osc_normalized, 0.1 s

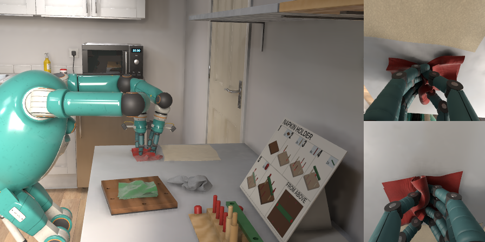R 461 -31 19, 1 0 -100, -1 100 0, 0, tips 0 -10 146, 12 7 147, -12 8 147. L 513 -33 22, -22 1 -98, 1 -100 -1, 0, tips 0 5 144, 12 2 145, -12 -9 146. Base. Camera 305 -1797 559, 19 96 -22, 98 -18 3

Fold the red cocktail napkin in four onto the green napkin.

[0.000, 0.000, 0.000, 0.000, 0.000, 0.000, 1.00, 0.000, 0.000, 0.000, 0.000, 0.000, 0.000, 0.000, 0.000, 0.000, 0.000, 0.000, 0.000, 0.000, 0.000, 0.000, 1.00, 0.000, 0.014, 0.006, 0.000, -0.012, 0.006, 0.000, -0.009, 0.006, 0.000, 0.000, 0.000]
